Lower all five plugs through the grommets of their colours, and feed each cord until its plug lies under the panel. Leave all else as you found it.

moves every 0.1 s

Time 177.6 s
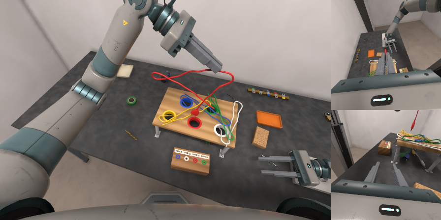C555 R602665293406531515516500599045e661579227 L540568336579556473467500406004e434594334 E500554

hold
hold
hold
hold
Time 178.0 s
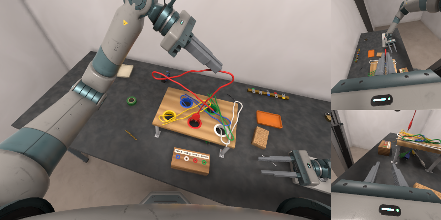C555 R602665293406531515516500599045e661579227 L540568336579556473467500406004e434594334 E500554

hold
hold
hold
hold
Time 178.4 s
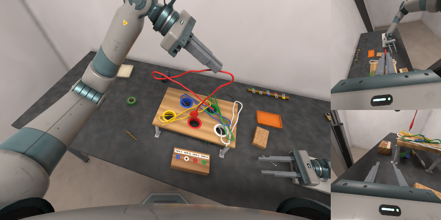C555 R602665293406531515516500599045e661579227 L540568336579556473467500406004e434594334 E500554

hold
hold
hold
hold
